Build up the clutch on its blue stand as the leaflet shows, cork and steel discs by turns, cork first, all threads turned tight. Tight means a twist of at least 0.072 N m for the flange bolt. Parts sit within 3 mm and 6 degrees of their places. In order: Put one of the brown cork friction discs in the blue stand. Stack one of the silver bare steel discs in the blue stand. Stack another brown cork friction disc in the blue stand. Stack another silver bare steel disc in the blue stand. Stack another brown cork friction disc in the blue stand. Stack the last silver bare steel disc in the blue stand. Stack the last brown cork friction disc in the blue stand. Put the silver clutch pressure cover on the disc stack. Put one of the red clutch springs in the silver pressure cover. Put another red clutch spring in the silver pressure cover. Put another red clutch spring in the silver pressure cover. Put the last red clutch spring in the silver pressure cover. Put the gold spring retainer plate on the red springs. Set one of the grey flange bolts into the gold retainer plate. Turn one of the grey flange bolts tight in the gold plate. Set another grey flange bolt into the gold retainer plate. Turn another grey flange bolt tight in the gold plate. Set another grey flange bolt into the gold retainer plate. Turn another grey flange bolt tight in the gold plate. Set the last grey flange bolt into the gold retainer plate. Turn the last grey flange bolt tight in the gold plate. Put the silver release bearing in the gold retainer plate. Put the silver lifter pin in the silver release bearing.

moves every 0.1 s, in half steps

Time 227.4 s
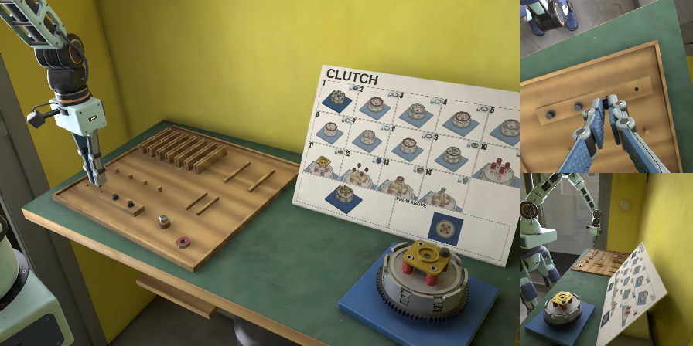C533 R403633467499600500420499560009e397496411

R532448482500492500500
R557458469500488500500
R574468459498484499500
R585476452498480499500
R592480450498480499500
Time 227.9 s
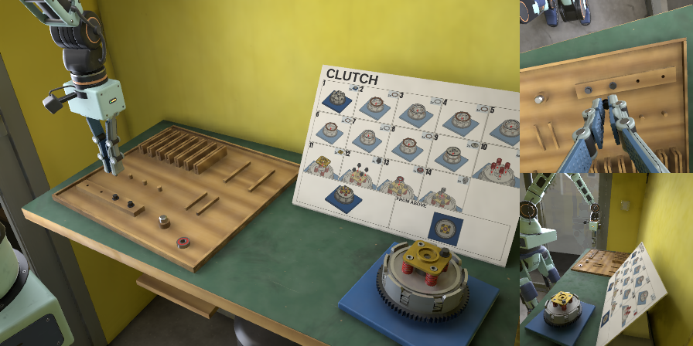C533 R420623458499600500413499549009e406488401

R592482448498480499500
R593482446498480499500
R592484450501480498500e532486470
R592484448501478498500
R592482448498478499500
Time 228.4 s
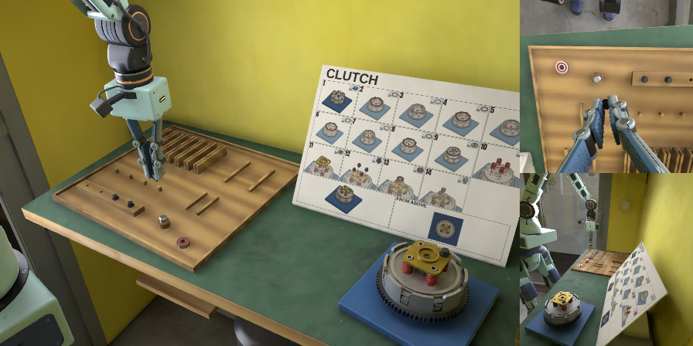C533 R445618444499600501405499531009e417483392

R592482448498480499500
R592482450499480498500
R592482448499480498500
R592482448500480500500
R595484446500480500500
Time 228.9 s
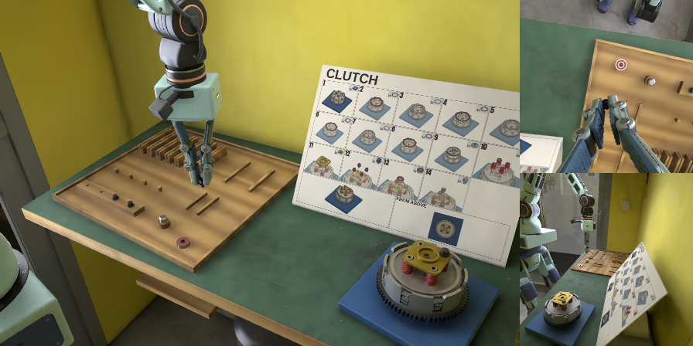C533 R471613430499600500401499512009e427482385

R594486448499480498500
R592490448499478498500
R592494448500480500500
R595496446500480500500
R594498448499480498500
